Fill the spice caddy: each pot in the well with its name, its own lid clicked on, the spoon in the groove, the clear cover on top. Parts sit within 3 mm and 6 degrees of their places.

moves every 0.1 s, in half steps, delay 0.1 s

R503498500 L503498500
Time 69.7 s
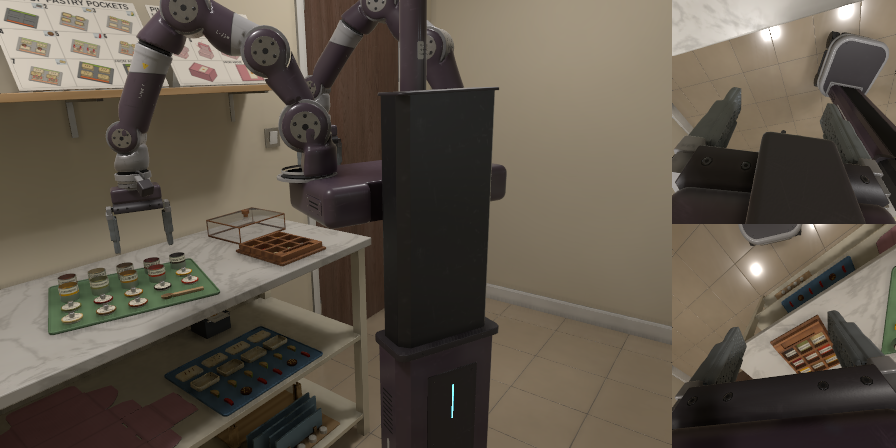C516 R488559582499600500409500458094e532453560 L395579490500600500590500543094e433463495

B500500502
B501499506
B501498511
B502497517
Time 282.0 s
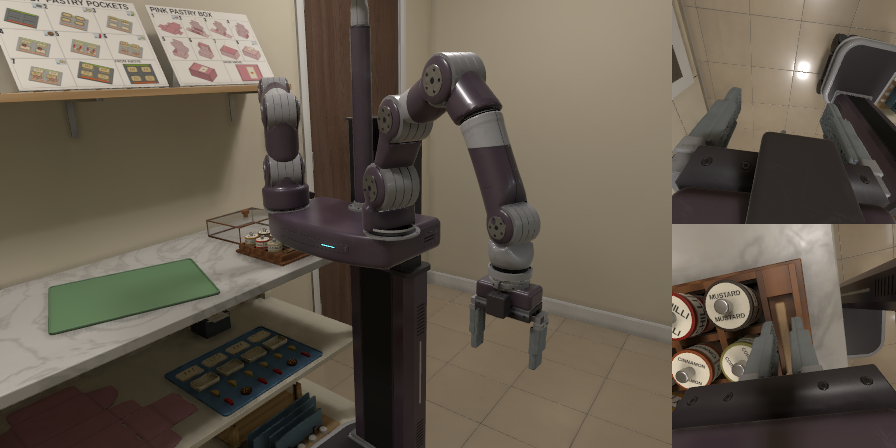C516 R468625632523594526575500434018e456500611 L570614431500600500429500570094e552499465

R490424510500498500500
R480418523499494499505
R462432544499492499500
R444454562499488499504e476468507
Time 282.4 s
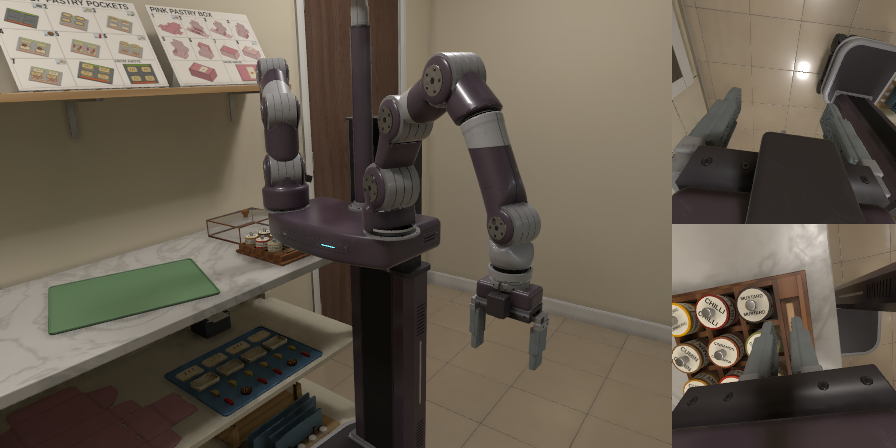C516 R465608635522594527577500436023e455485606 L571615430500600500429500570094e552500465

R431476575499486499500e472494517
R425490581500484500504
R424498582503484500500
R424500582503484500504
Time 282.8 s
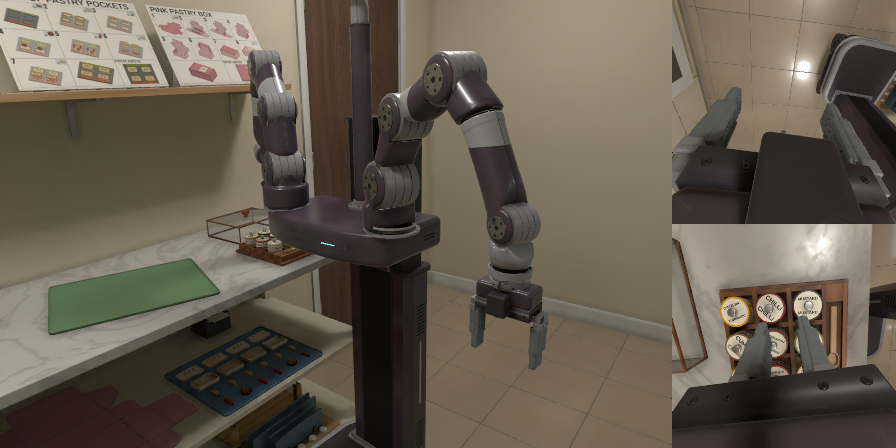C516 R450603652520594529583499445032e447486613 L570615431500600500429500570094e553499465

R424498582501484501500
R424498582501484501504
R424498582503482500500
R424498582503482500504
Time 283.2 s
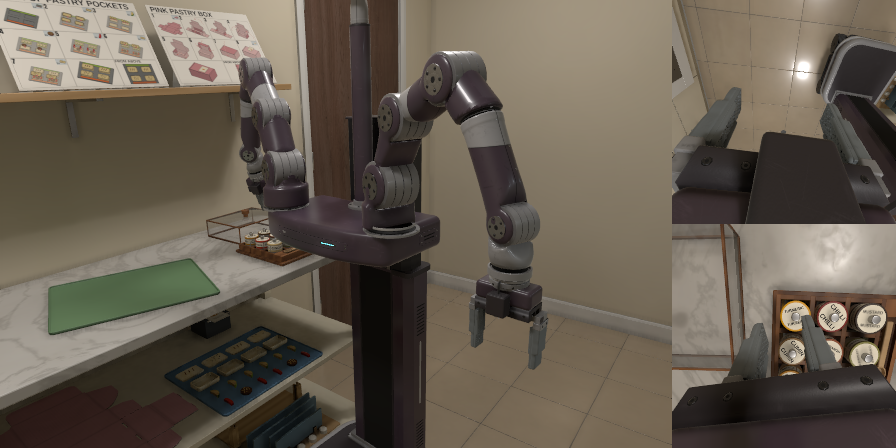C516 R434603670517593531589499455040e439491621 L570614431500600500429500570094e553499465

R427498582501484501500
R424498582501484501504
R424500582503482500500
R428500578503484500500
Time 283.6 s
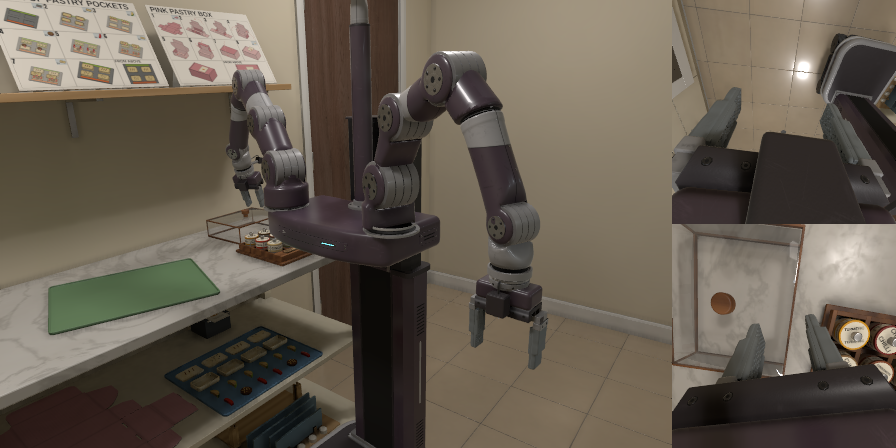C516 R417603689513593533594499466048e432500629 L570614431500600500429500570094e553499465

R442498564503488503500
R458498545503490503500
R477498526
R494498509503498500503
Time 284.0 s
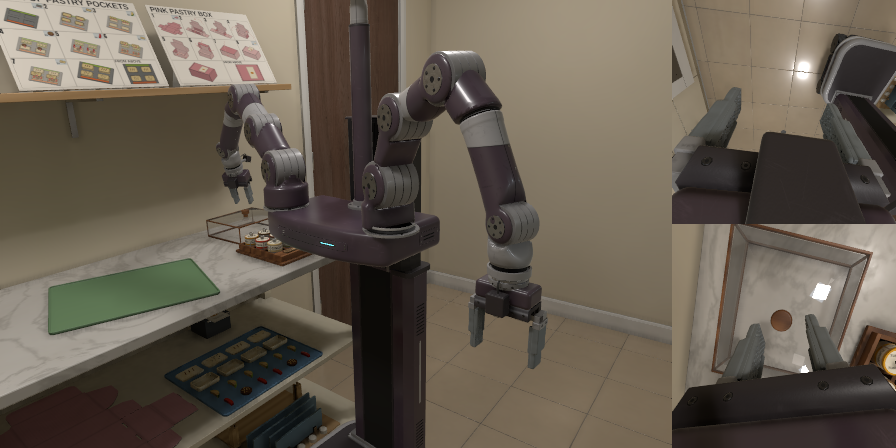C516 R406603701510593535597500475048e428508634 L570614431500600500429501570094e553499465

hold
hold
hold
hold
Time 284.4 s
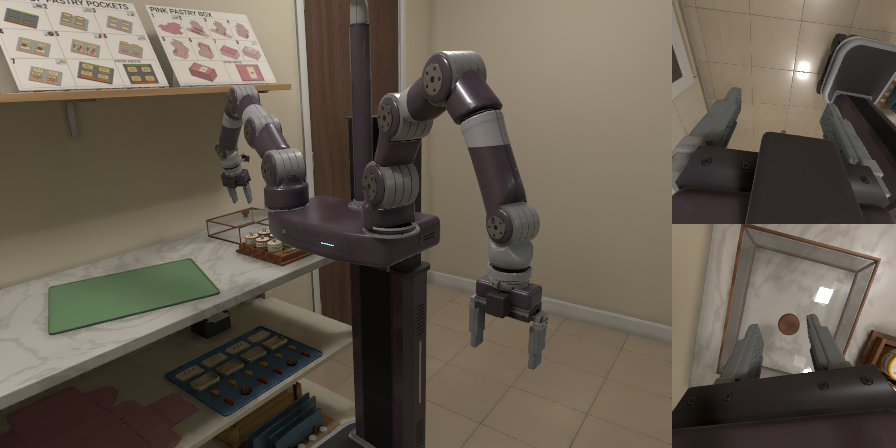C516 R406603702509593536597500475051e429508634 L570614431500600500429501570094e553499465

hold
hold
R500498497
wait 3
R504514501
R504532504500500500497
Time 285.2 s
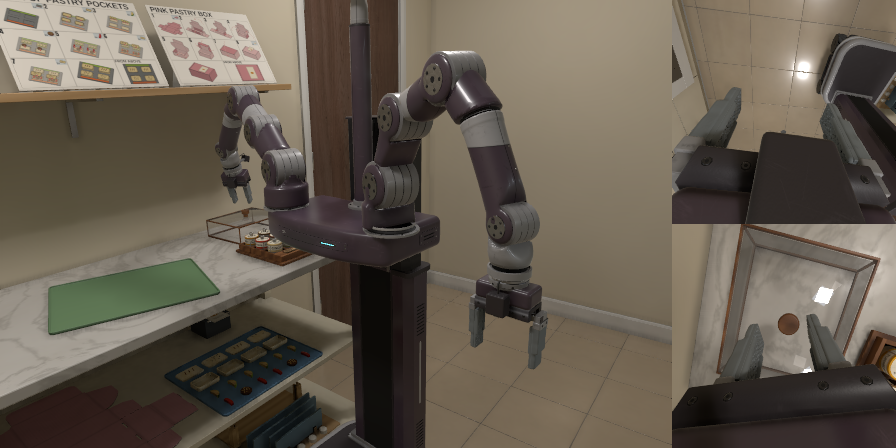C516 R406605702510593536597500475051e428508634 L570614431500600500429501570094e553499465

R503538506
R503538503
R501534499
R500530497
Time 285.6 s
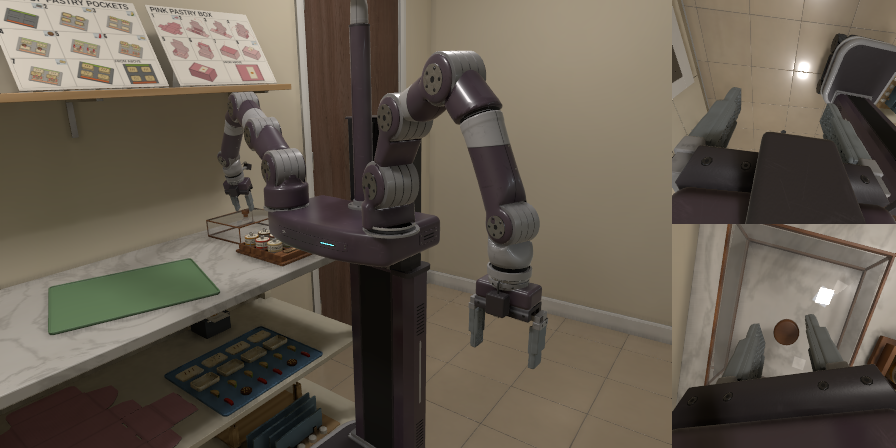C516 R407613703510593536597500475048e427514637 L570614431500600500429501570094e553499465

R499516499
R499502499501500501497
hold
R501498499
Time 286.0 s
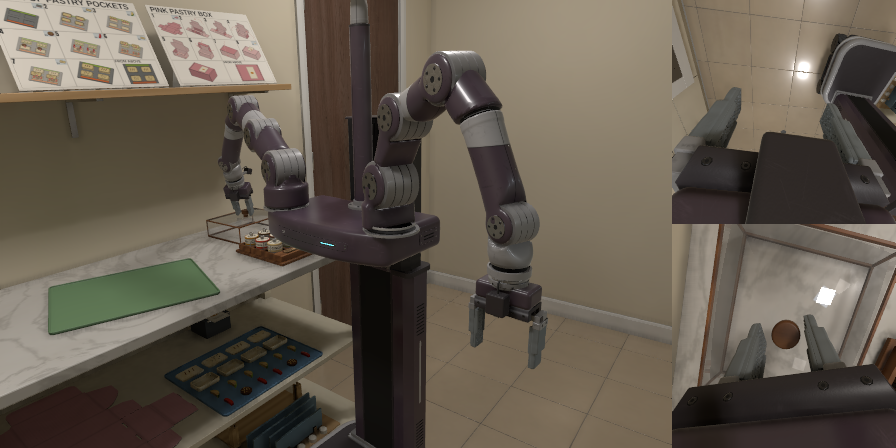C516 R407615703509593536597500475045e427515638 L570614431500600500429501570094e553499465

hold
hold
hold
R499498499500500500460
R499498499500500500460
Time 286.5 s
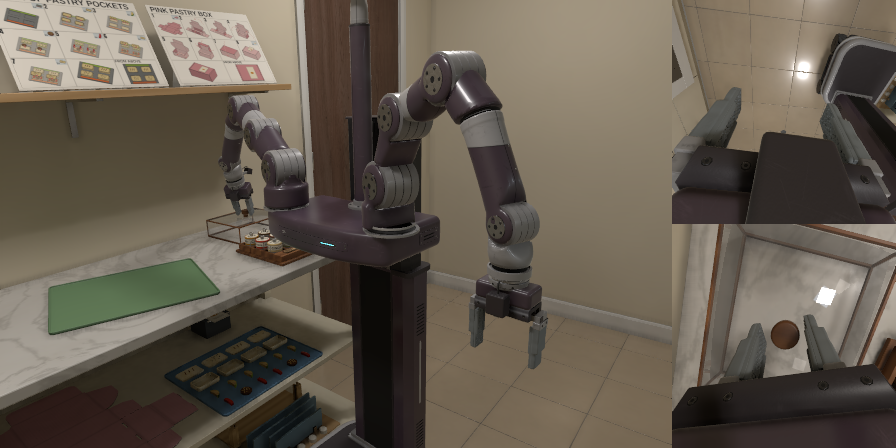C516 R407615703509593536597500475029e427515638 L570614431500600500429501570094e553499465

R499498499500500500471
hold
R501484499
R501458499501500499500
R503432494501504499500
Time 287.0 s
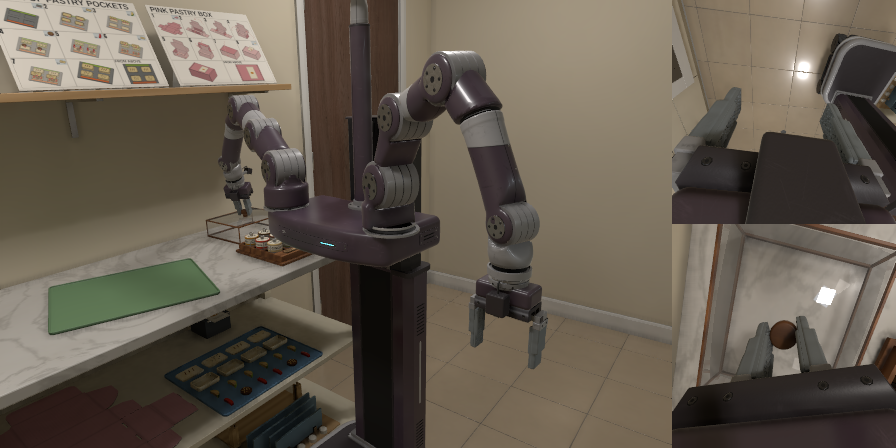C516 R407613703509593536597500475029e428512637 L570614431500600499429501570094e553499465

R510416482500512500500
R518420473500518500500
R524440465500526500500
R528460460501530499500
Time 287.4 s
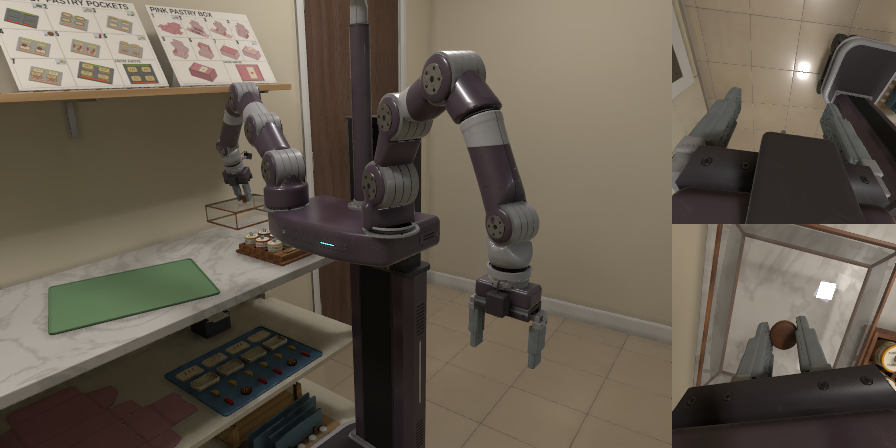C516 R410597699513593535594500465029e431502630 L570614431500600499429501570094e553499465

R530474459501532499500
R530484459499532499500
R530492456499532499500
R530496456500532500500
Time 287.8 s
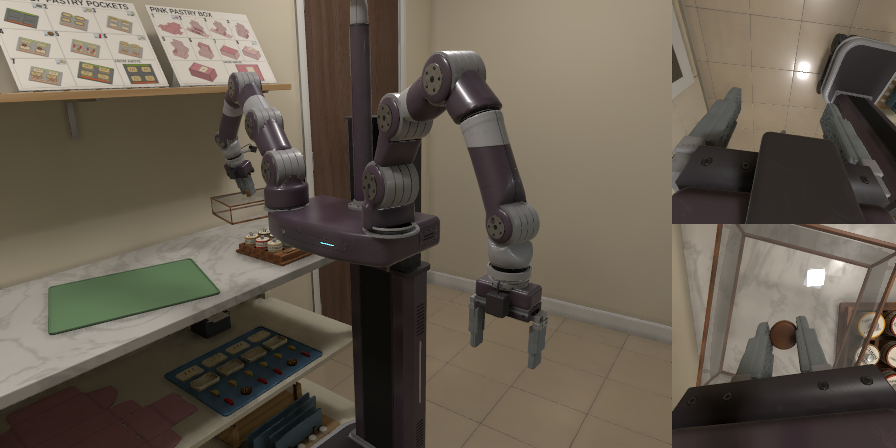C516 R416593690522593531582500443029e432496625 L570614431500600499429501570094e553499465

R530496456500532500500
R530496456499532499500
R530496456499530499500
R530498456500532500500
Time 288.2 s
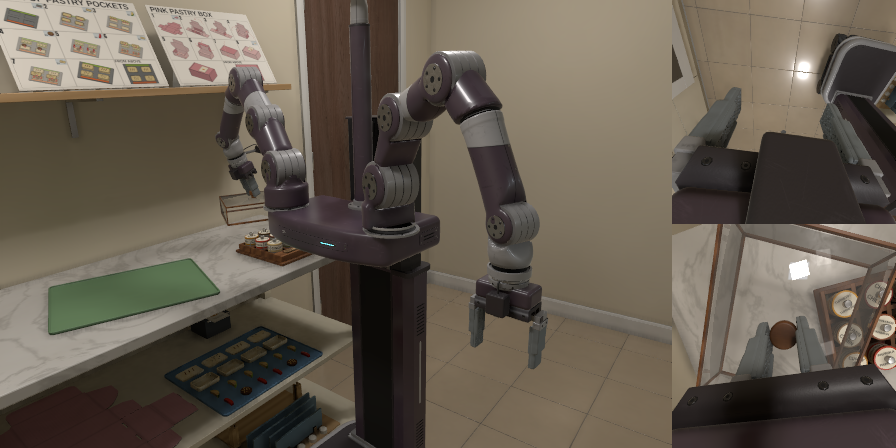C516 R423593680529593524565500424029e434493622 L570614431500600499429501570094e553499465

R528498457500532500500
R530498456499532499500
R528496455499532499500
R527496456501530499500
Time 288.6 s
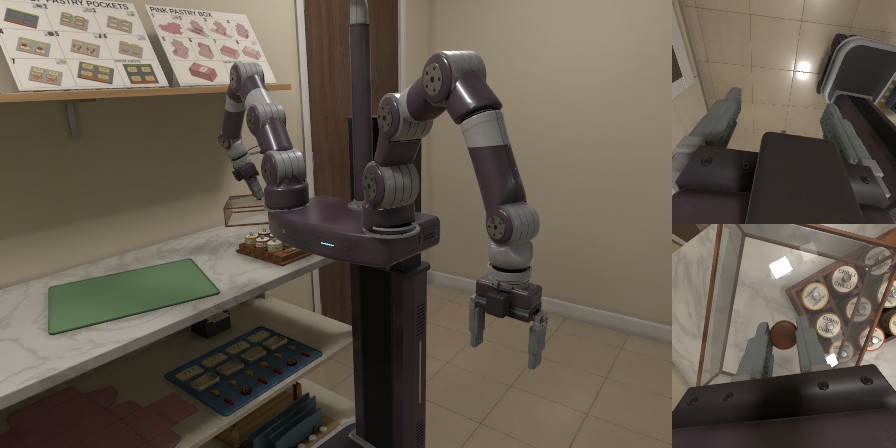C516 R429593671534593516544500410029e436491619 L570614431500600499429501570094e553499465

R528498457501530499500
R528496457499532499500
R527496456497532500500
R525498457500530500500
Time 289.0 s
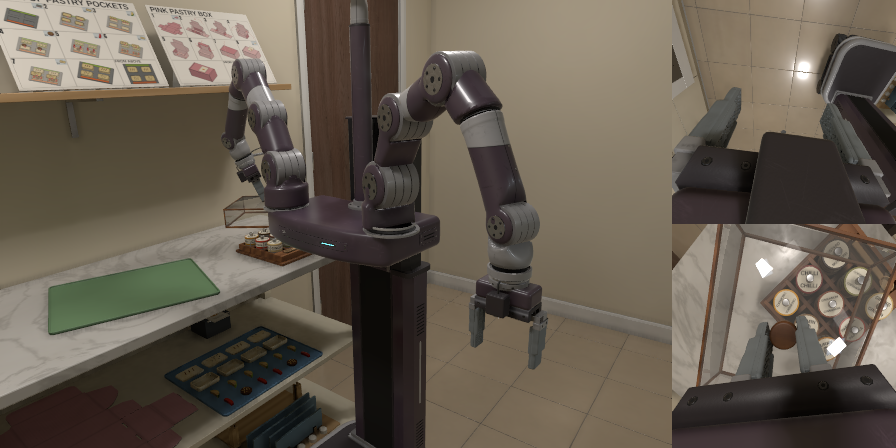C516 R435593661537593508521500402029e438488617 L570614431500600500429501570094e553499465

R527498456500530500500
R527496456499530499500
R525498457499532499500
R525500457500532500500
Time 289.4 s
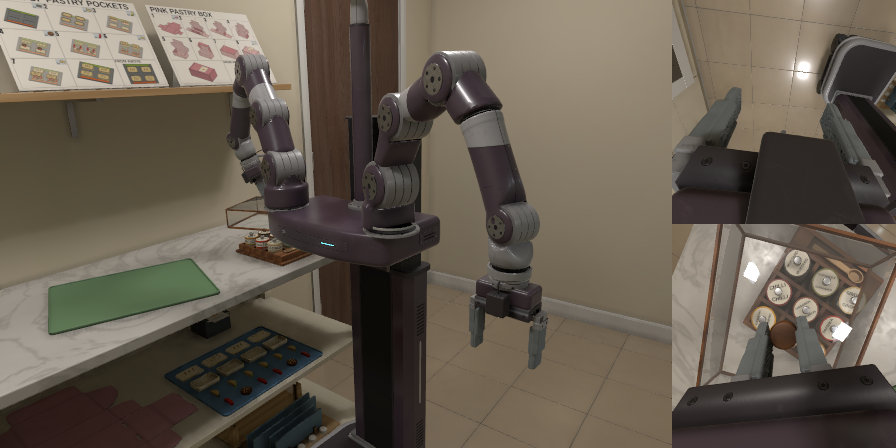C516 R441593651538593499497500400029e441486614 L570614431500600500429501570094e553499465

R525502457500530500500
R522504463499526499500
R517508469499522499500
R511508480499514499500
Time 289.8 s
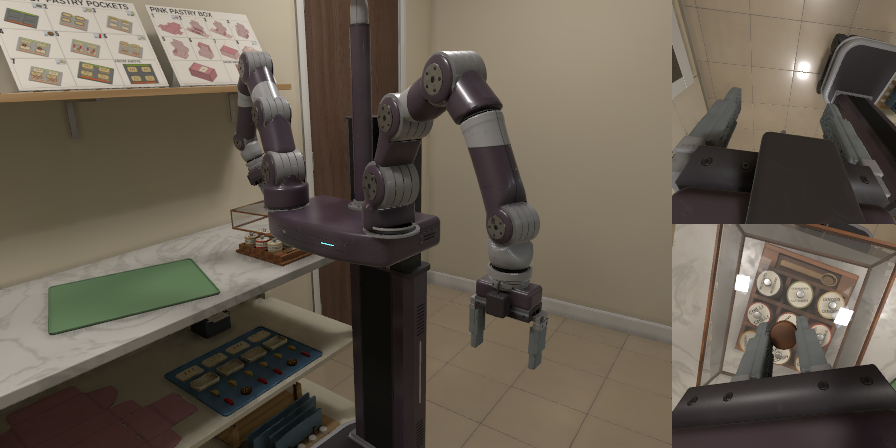C516 R447594643536593490475500403029e444485613 L570614431500600500429501570094e553499465

R504502493500506500500
R500498497
hold
hold
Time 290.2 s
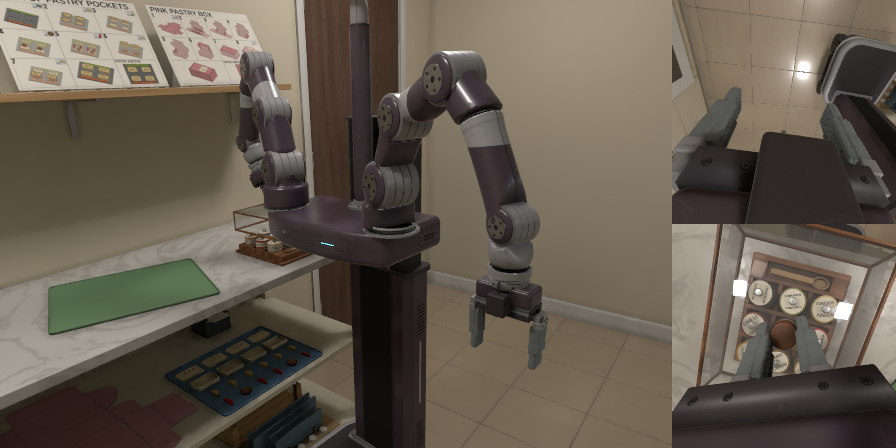C516 R448595641536593489470500404029e444485613 L570614431500600500429501570094e553499465

R500518500
R501538501501500499500
R500540503
R499534501
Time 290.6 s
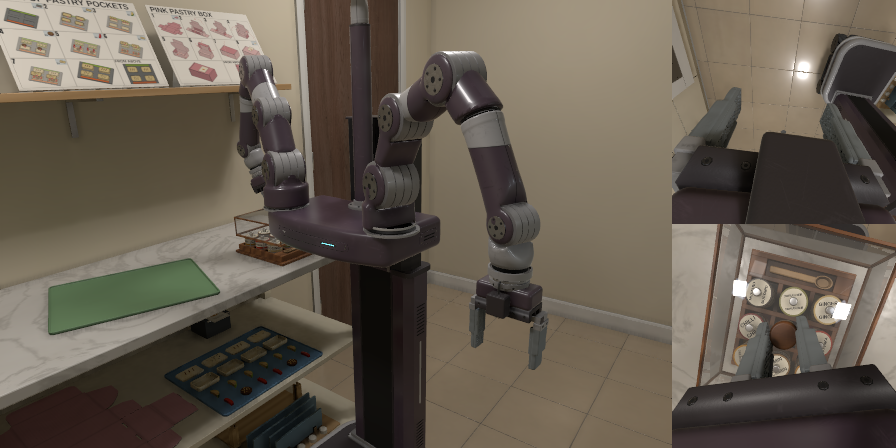C516 R448602641536593489470500405029e442488618 L570614431500600500429500570094e553499465

R499528499
R499524499
R499524499
R499524499
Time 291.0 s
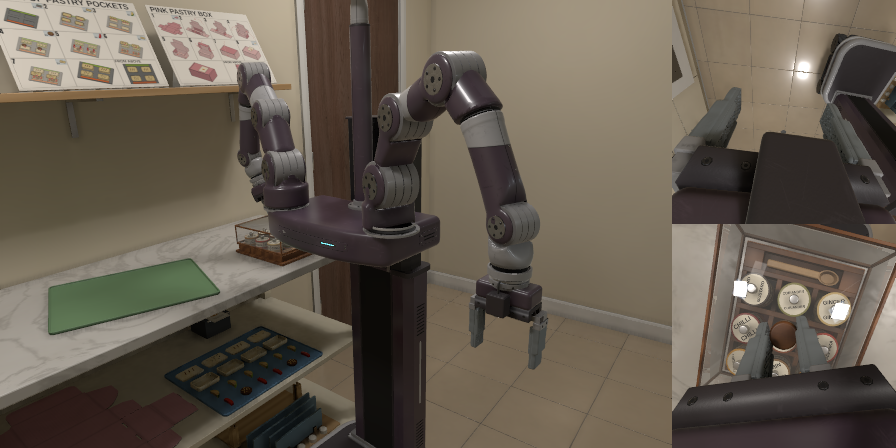C516 R448609641536593489470500405029e440493622 L570614431500600500429500570094e553499465

R499522499
R500520500
R500512500
hold
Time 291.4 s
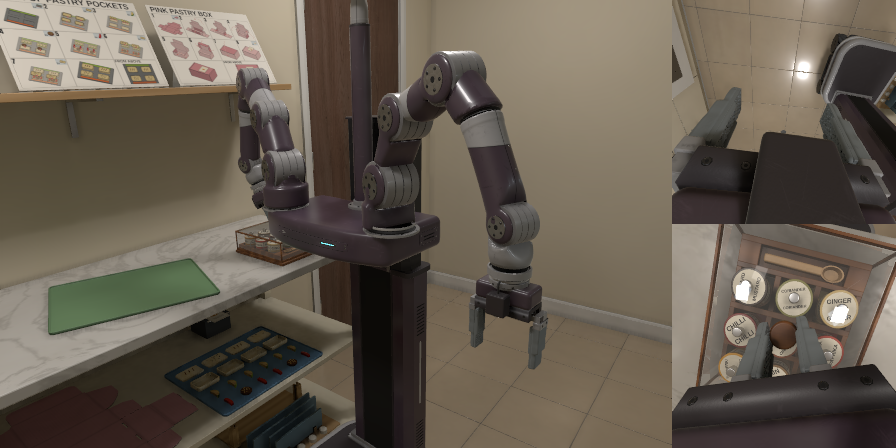C516 R448613642536593489470500404029e438496625 L570614431500600500429500570094e553499465

hold
hold
R500502497500500500515
hold
hold
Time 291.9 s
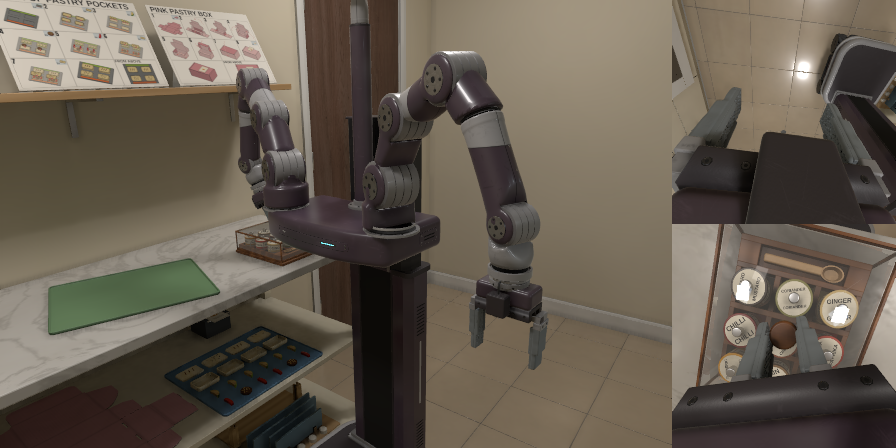C516 R448613641536593489470500404044e438496625 L570614431500600500429500570094e553499465

hold
R499494501
R499472501
R500448500
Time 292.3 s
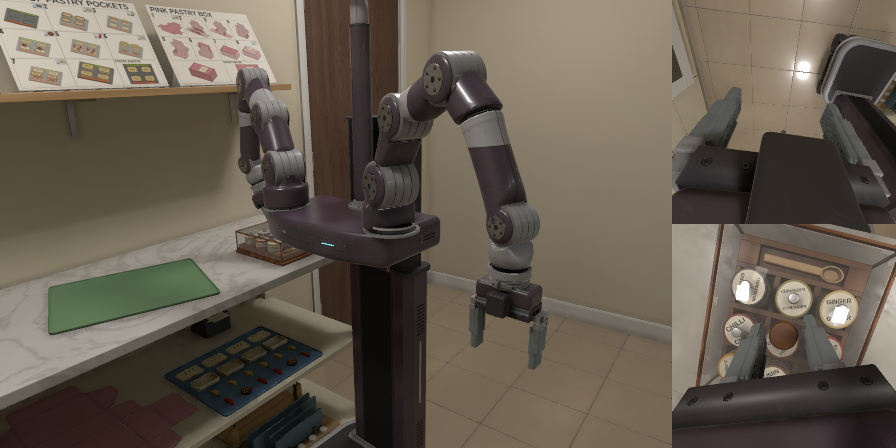C516 R448611642536593489470500404044e439494624 L570614431500600500429501570094e553499465

R507434493
R517432483499500499505
R539446463
R563464445499500499504
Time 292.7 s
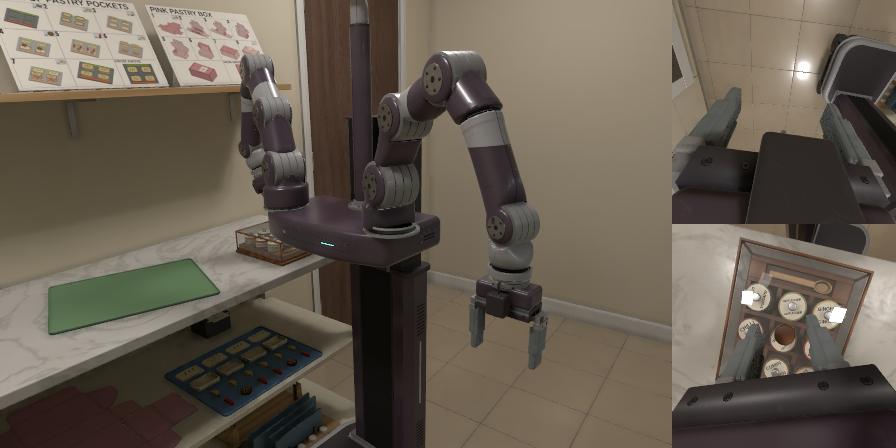C516 R453597637536593489471500404049e446484612 L570614431500600500429501570094e553499465

R576474435
R579480429499500499505
R579484429
R575484433
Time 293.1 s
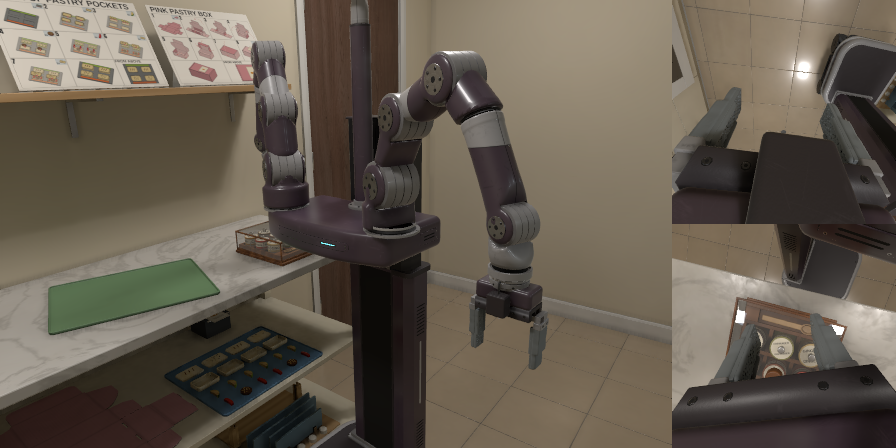C516 R470593622536593489471500404058e457478599 L570615431500600500429501570094e553499465

R556488446
R528492472
hold
R499500501499500499503
